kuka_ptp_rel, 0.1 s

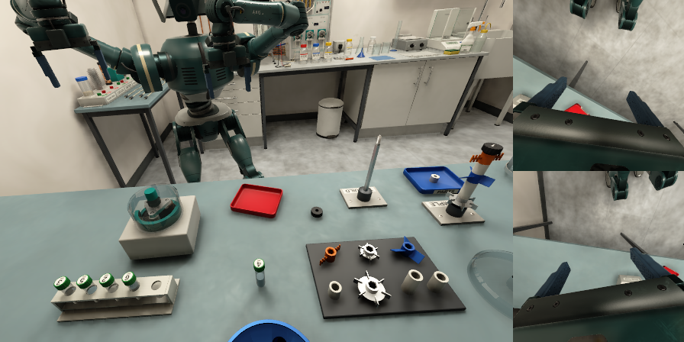R joints -3 124 27 101 -51 102 -155, 349 -372 1084, 0 0 -100, 0 100 0, 110. L joints 116 16 -91 90 115 -96 75, 416 14 1000, 0 0 -100, 0 100 0, 110. Torso joints 261. Base. Camera 1131 -193 1203, -77 29 -57, 40 91 -7

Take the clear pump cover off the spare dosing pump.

R: PTP_REL {A1 0.05, A2 -0.06, A3 -0.03, A4 0.01, A5 -0.03, A6 0.02, A7 -0.01}
SET_base({forward 7.1, left -9.2, turn_left -0.99})
